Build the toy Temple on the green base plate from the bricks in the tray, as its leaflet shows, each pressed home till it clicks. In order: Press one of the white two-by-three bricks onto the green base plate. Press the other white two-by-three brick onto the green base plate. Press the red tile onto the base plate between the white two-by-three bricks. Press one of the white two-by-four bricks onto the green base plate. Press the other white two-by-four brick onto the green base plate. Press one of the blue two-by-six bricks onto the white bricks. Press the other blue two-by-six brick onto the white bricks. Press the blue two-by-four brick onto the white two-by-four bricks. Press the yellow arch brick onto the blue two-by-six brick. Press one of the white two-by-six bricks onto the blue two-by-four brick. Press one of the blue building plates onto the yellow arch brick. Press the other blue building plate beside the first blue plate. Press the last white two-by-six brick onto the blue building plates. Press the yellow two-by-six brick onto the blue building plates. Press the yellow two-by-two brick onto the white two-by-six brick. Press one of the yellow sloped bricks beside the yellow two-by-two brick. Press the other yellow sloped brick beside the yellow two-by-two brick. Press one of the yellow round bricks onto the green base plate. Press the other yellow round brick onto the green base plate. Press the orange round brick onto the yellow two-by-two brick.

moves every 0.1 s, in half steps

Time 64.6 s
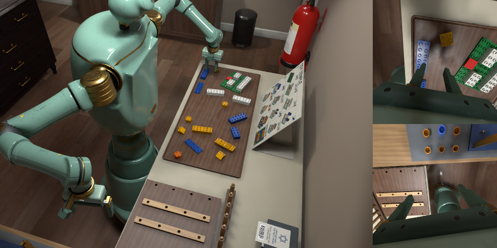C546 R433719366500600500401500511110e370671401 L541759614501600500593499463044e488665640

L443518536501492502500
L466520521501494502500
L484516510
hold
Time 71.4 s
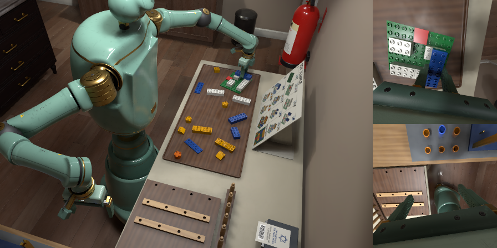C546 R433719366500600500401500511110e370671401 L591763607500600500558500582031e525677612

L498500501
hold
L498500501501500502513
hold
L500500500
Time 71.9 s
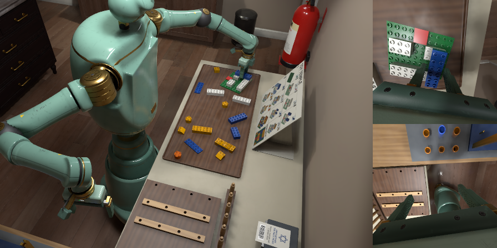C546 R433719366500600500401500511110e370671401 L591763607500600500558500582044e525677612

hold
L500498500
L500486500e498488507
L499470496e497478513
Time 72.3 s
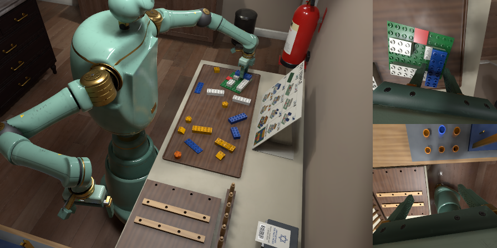C546 R433719366500600500401500511110e370671401 L591762607499600500558501582044e526676612

L495456483500492500500e492466517
L490450463500482500500e492466517
L484466432500474500500e496474509
L481484406500466500500
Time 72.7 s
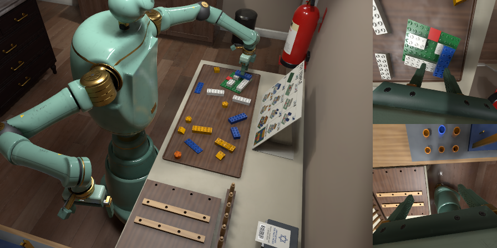C546 R433719366500600500401500511110e370671401 L589753598500600500547500588044e524670615

L480494396500464500500
L478496394500464500500
L476498395500462500500
L478500394498462499500
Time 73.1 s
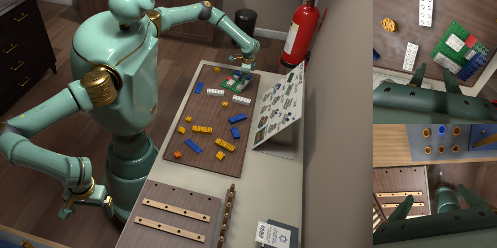C546 R433719366500600500401500511110e370671401 L584752575500600501521499598044e528668611

L478504396498464499500e528490457
L478508396498464501500
L478510396500462500500
L476514397500462500500
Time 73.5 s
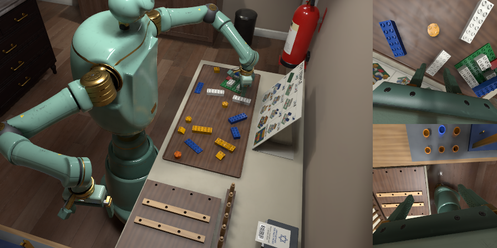C546 R433719366500600500401500511110e370671401 L579754552500600500492500600044e534667600

L478514396500464500500
L479516398498464499500
L479518408498468499500
L481518422500472500500e515504434
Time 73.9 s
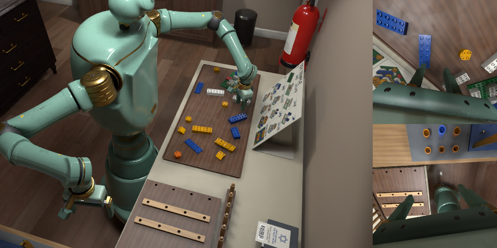C546 R433719366500600500401500511110e370671401 L575757533500600500469500595044e540668585

L488520447500478500500
L494520471498486499500
L497512490
L499502498
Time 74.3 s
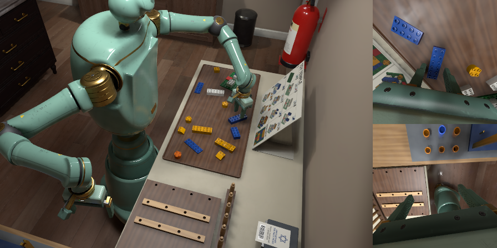C546 R433719366500600500401500511110e370671401 L572762522500600500456500590044e541670577

L500500500500500500500
hold
hold
L498506501
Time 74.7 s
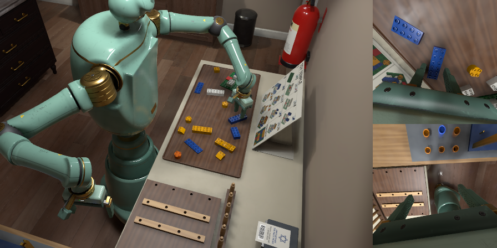C546 R433719366500600500401500511110e370671401 L573762522500600500455500590044e541670577

L498514501
L498526501
L498532501
L498526501
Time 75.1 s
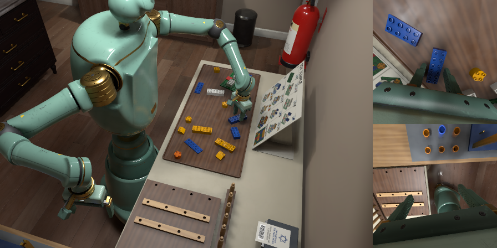C546 R433719366500600500401500511110e370671401 L572767522500600500456500590044e541674576

L500516500
L500508500
hold
hold
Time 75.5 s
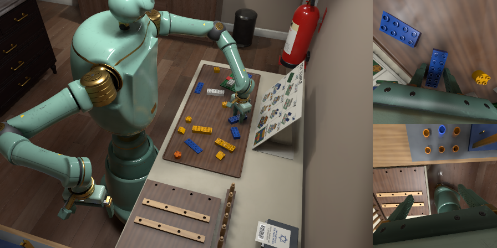C546 R433719366500600500401500511110e370671401 L572769522500600500455500590044e541675575

L500500500500500500460
L500500500500500500460
L498498501500500500469
hold
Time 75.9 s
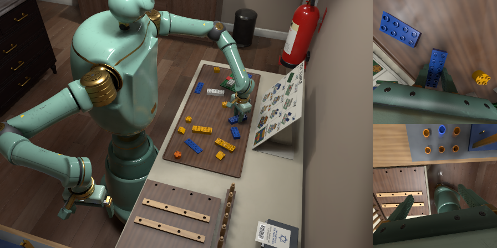C546 R433719366500600500401500511110e370671401 L572769522500600500455500590031e541675575

L501498502
L502488506500506500500
L502476514500514500500
L501464535500522500500
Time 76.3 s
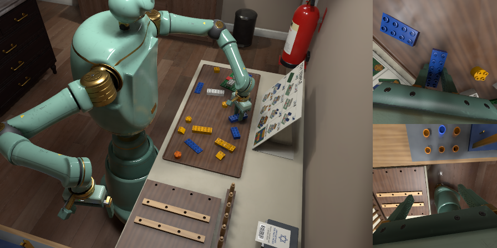C546 R433719366500600501401500511110e370671401 L572767524500600500460500592031e541674577

L502460555500530500500
L505466571501534502500
L504474578501536502500
L503480582501538502500
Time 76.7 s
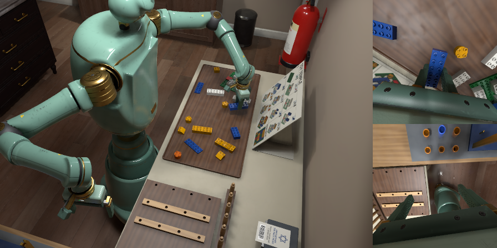C546 R433719366500600501401500511110e370671401 L573759538500600500484500599031e538669591

L504486584502538501500
L506490583502536499500e477492554
L506494583500536500500
L506494585501536502500
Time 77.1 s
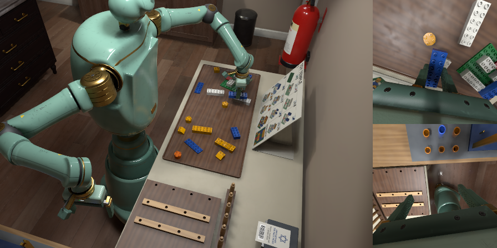C546 R433719366500600501401500511110e370671401 L575757556501600500513500599031e532668605

L505496586501536502500
L504496584500538500500
L504498584502538499500
L505504581502536501500
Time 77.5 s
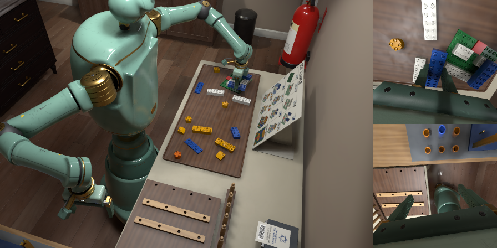C546 R433719366500600501401500511110e370671401 L576756573500600499537500593031e524668615

L505508573501532502500
L503514551500524500500
L502520529500514500500
L501512510500506500500
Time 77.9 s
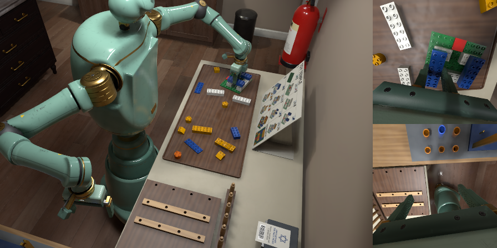C546 R433719366500600500401500511110e370671401 L577759587500600500557501582031e521670619

hold
hold
L499506502499502498500
L499512502
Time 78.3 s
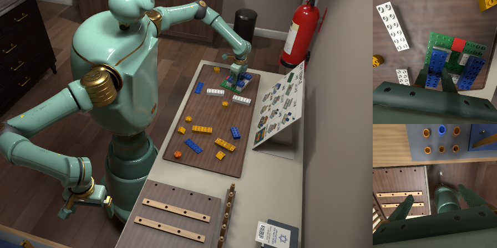C546 R433719366500600500401500511110e370671401 L577761587500600500558500582031e521671619

L498510501
L500506500
hold
L500502500
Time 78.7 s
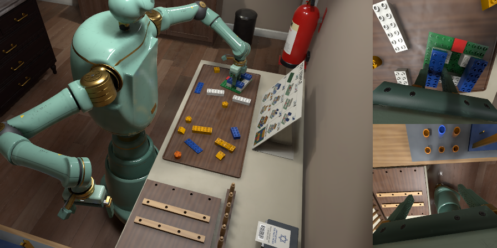C546 R433719366500600500401500511110e370671401 L577762587501600499558500582031e521671619

L500504500
L498506501
L498512501
L498518501
L498522501
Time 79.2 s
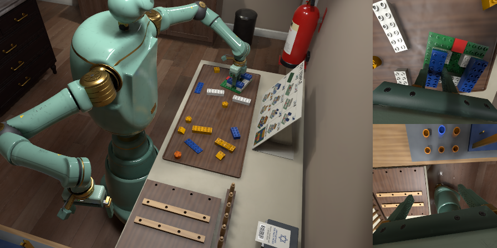C546 R433719366501600501401500511110e370671401 L577762587501600499558500582031e521672619

L498526501
hold
L498520501
L498512501
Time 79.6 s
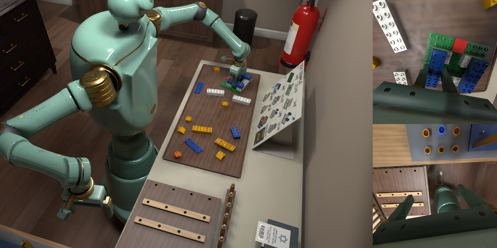C546 R433719366501600501401501511110e370671401 L577763587501600499558500582031e521672618

L498504501e500494500
L498502501e503494497
hold
hold
hold
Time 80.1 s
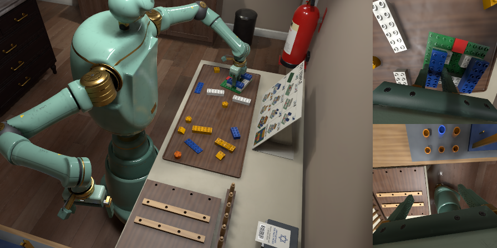C546 R433719366500600500401500511110e370671401 L577763587501600499558500582031e521671618

L498502501501500502513
hold
hold
hold
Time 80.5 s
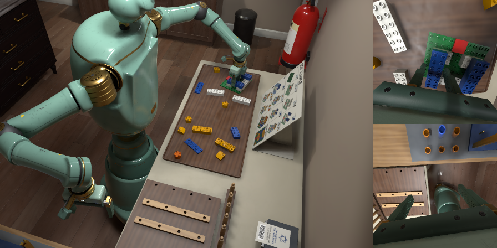C546 R433719366500600500401500511110e370671401 L577763587500600500558500582044e522671618

L500496500
L500484500
L499470496
L498456478500506500500
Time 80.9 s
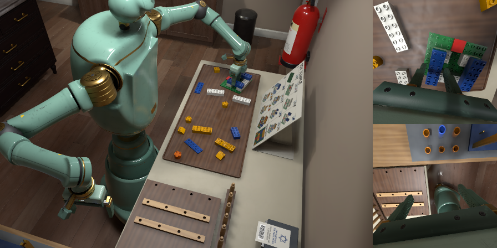C546 R433719366500600500401500511110e370671401 L577760587500600500558500582044e521670619

L496450454500514500500
L492466423500520500500
L487486400500524500500
L489494389500526500500
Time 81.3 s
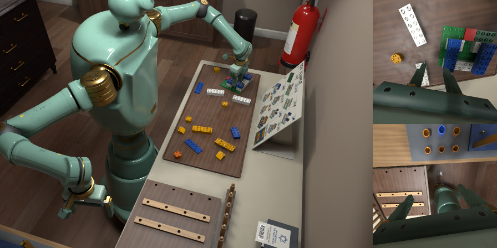C546 R433719366500600500401500511110e370671401 L575753571501600500569500572044e524668615

L489494389500528500500e544496440
L487496390501528502500
L487498390500526500500
L487504390500526500500
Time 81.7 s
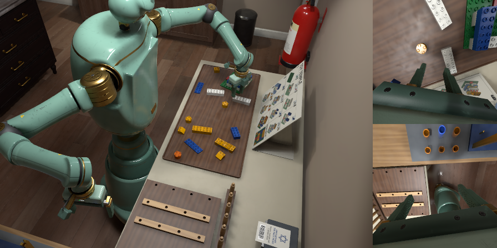C546 R433719366500600500401500511110e370671401 L572752547500600500582500557044e533668601

L487508392500526500500
L487512390498526501500
L487514390498526501500
L487514392500526500500
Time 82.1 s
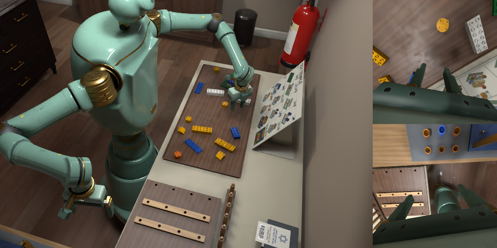C546 R433719366500600500401500511110e370671401 L569755523500600500592500539044e540671583

L488516393499526498500e512514406
L490516401499524498500
L492518415499522498500
L493520444500516500500
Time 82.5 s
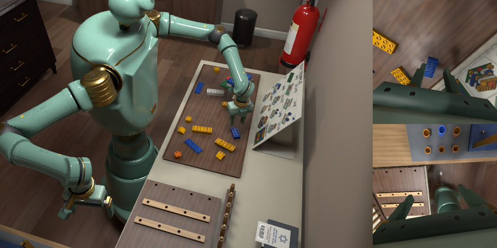C546 R433719366500600500401500511110e370671401 L567758503500600500597500523044e541675563

L496520470500510500500
L499514488
hold
hold
hold
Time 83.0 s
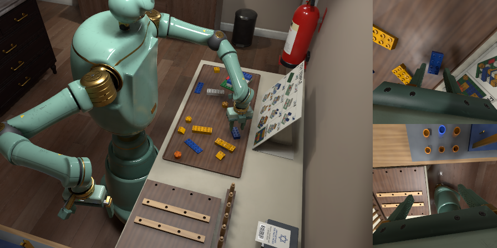C546 R433719366500600500401500511110e370671401 L566762497500600500599500517044e540678558

hold
hold
L501500504
hold
hold
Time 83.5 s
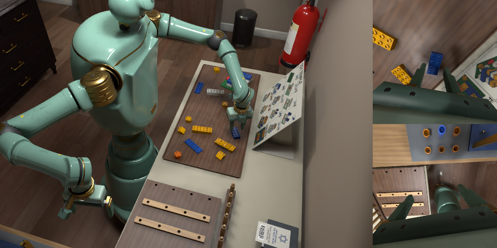C546 R433719366500600500401500511110e370671401 L566762497500600500599500517044e540678559

hold
L499506502
L497514505
L497524505
L499532502
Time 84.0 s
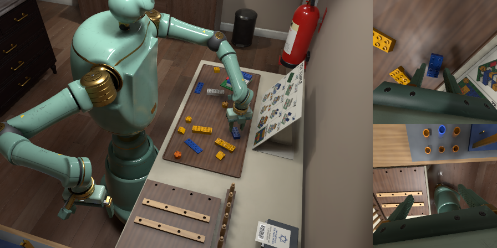C546 R433719366500600500401500511110e370671401 L566764498500600500599500517044e540680559

L498526501
L498518501
L500508500
hold
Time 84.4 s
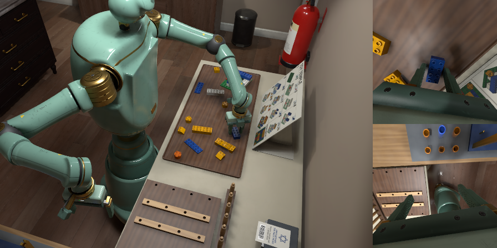C546 R433719366500600500401500511110e370671401 L566769498500600500599500517044e539683558

hold
L500500500500500500460
L500500500500500500460
L498498501498500501469
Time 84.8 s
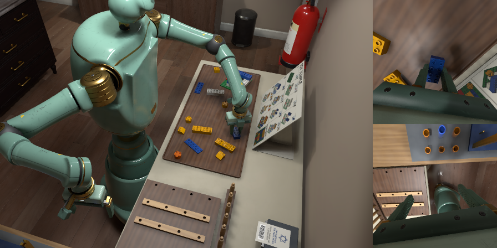C546 R433719366500600500401500511110e370671401 L566769498500600500599500517031e539683558

hold
L501498502500502500500
L502490506500504500500
L504478515500506500500
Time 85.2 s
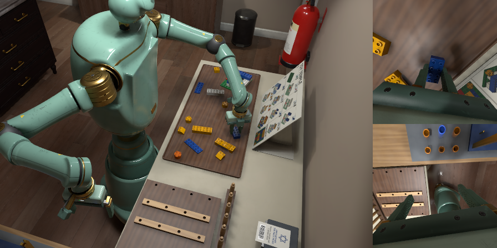C546 R433719366500600500401500511110e370671401 L566769498500600500599500516031e539682559

L510474539500510500500
L514474560500514500500
L520476582500520500500
L523478593501522502500e498478577
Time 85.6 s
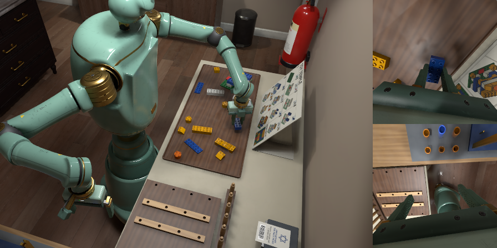C546 R433719366500600501401500511110e370671401 L569763511501600499600499505031e540679571

L522480598501522502500
L522482598502522501500
L525480599502522499500
L525480599500522500500
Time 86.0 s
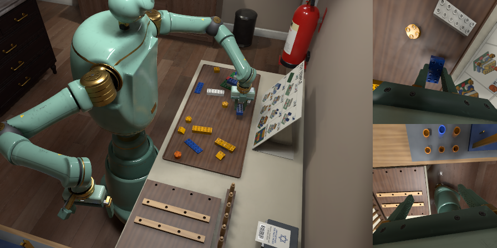C546 R433719366500600501401500511110e370671401 L575759532500600500599500487031e538675588

L525480599501524502500
L525482599501524502500
L524482597500522500500
L524484597502522499500
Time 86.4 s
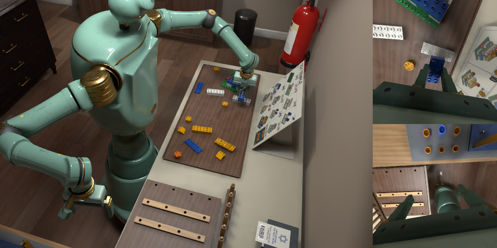C546 R433719366500600501401500511110e370671401 L580754554500600499595500470031e532673602

L525486599502522499500e477488544
L525488599500522500500
L525490599501522502500
L522496598501522502500
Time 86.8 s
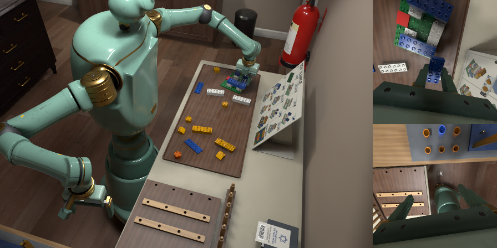C546 R433719366500600500401500511110e370671401 L586752576500600499589500454031e527672611

L522504587500520500500
L518510574502518499500
L511516547502512499500
L504520524501506498500
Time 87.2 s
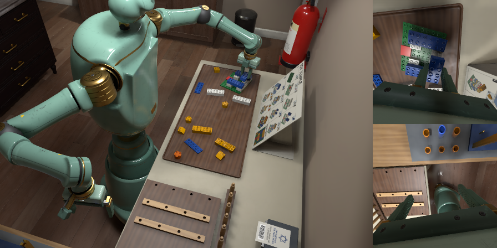C546 R433719366500600500401500511110e370671401 L590753591499600500582500443031e525674613

L502514508
L501504502500500500500
hold
hold
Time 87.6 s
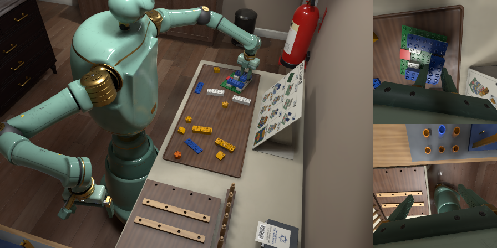C546 R433719366500600500401500511110e370671401 L590756592500600500582500442031e525675613

hold
hold
L499500498
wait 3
L500500500
L502506501499502498500
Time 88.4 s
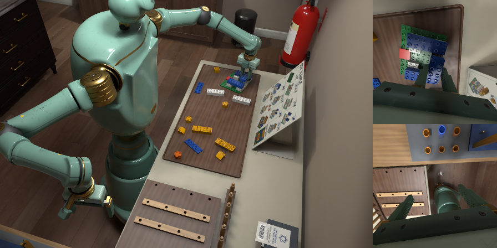C546 R433719366500600500401500511110e370671401 L590756592500600500582500442031e525675613

L503510503
L502508501
L502506499
L500506500
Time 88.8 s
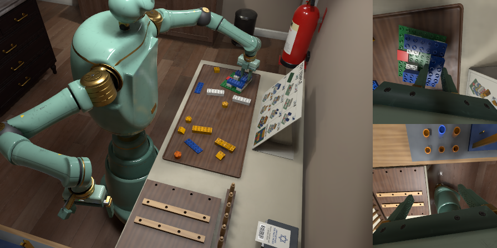C546 R433719366500600500401500511110e370671401 L591758592501600500581499442031e526676612

L500508500
L498510501
L498514501
L500500500500500500500
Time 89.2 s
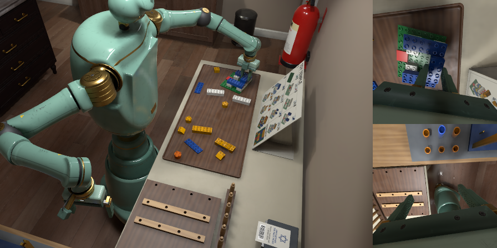C546 R433719366500600500401500511110e370671401 L591759593501600499581499442031e526677612

hold
hold
hold
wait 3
L498500501502500499500
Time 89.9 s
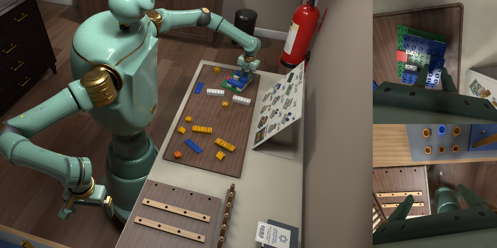C546 R433719366500600500401500511110e370671401 L591759592501600499581499442031e526677612

L496498501504500499500
L498498501504500499500
hold
L500500500
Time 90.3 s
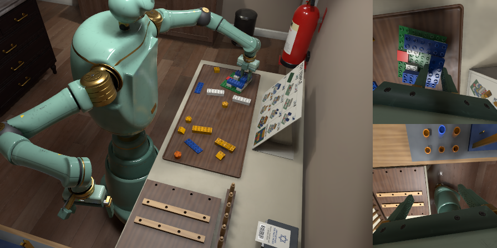C546 R433719366500600500401500511110e370671401 L591759592501600501581500442031e525676612

L498500501
hold
L501500502
hold
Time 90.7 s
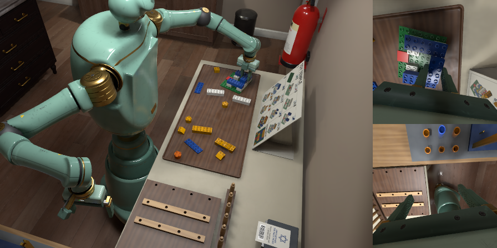C546 R433719366500600500401500511110e370671401 L591759593501600501581500442031e525676612

hold
L499500498
L498502499
L498504501
L498508501
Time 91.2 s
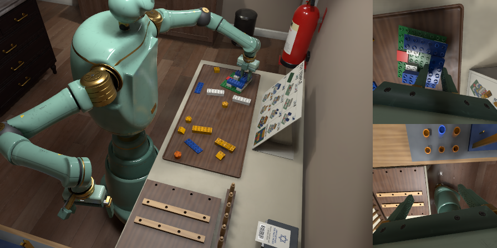C546 R433719366500600500401500511110e370671401 L591759592502600501581499442031e525677612

L500510500
L500512500
L500498500
hold
